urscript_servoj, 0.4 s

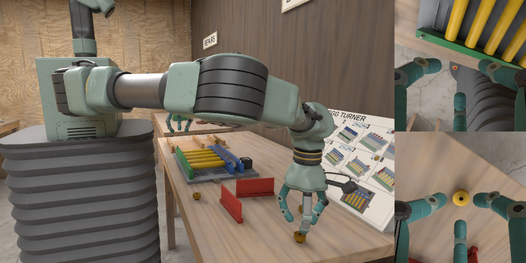R joints 92 51 -109 87 -112 87 9, 527 -351 50, -1 0 -100, -100 -3 1, 39, tips 0 -28 147, 24 14 146, -24 14 146. L joints 89 68 -81 135 -125 118 -12, 340 302 164, 0 0 -100, 78 -63 0, 54, tips 0 35 147, 31 -18 147, -31 -18 147. Torso joints 409. Base. Camera 171 -808 387, 22 95 -21, 97 -23 -2
servoj([1.6125, 0.8877, -1.9060, 1.5185, -1.9614, 1.5098, 0.1528]) # right
rq_move(184) # right
set_thumb([0.000, -0.028, 0.147]) # right
set_index([0.024, 0.014, 0.146]) # right
set_middle([-0.024, 0.014, 0.146]) # right
servoj([1.5496, 1.1889, -1.4124, 2.3596, -2.1735, 2.0626, -0.2038]) # left
rq_move(157) # left
set_thumb([0.000, 0.035, 0.147]) # left
set_index([0.031, -0.018, 0.147]) # left
set_middle([-0.031, -0.018, 0.147]) # left
set_torso([0.409])
set_base([0.000, 0.000, 0.0000])

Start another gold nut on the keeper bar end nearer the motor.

servoj([1.5459, 0.8823, -1.8993, 1.5137, -1.9843, 1.4456, 0.2013]) # right
rq_move(185) # right
set_index([0.030, -0.018, 0.146]) # left
set_middle([-0.030, -0.018, 0.147]) # left
set_base([0.000, 0.000, -0.0003])
